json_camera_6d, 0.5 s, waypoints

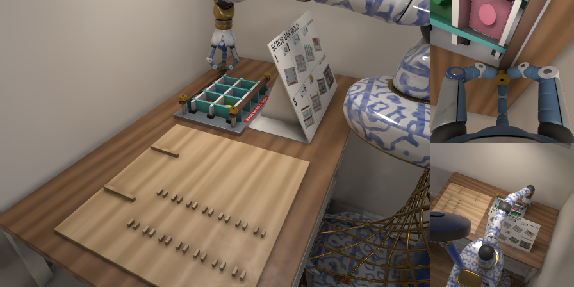R 31 -286 1168, 1 81 58, -81 -34 48, 20, tips 0 -18 132, 16 8 132, -16 10 132. Base. Camera 522, -2 -81 -59
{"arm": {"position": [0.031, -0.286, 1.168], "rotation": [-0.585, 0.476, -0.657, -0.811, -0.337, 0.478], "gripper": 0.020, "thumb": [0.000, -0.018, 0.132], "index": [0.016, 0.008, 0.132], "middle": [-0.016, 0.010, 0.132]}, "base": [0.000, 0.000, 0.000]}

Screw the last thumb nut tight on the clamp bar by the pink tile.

{"arm": {"position": [0.031, -0.287, 1.168], "rotation": [-0.997, -0.039, 0.063, 0.074, -0.582, 0.810], "gripper": 0.006, "thumb": [0.000, -0.014, 0.129], "index": [0.010, 0.007, 0.129], "middle": [-0.010, 0.004, 0.128]}, "base": [0.000, 0.000, 0.000]}
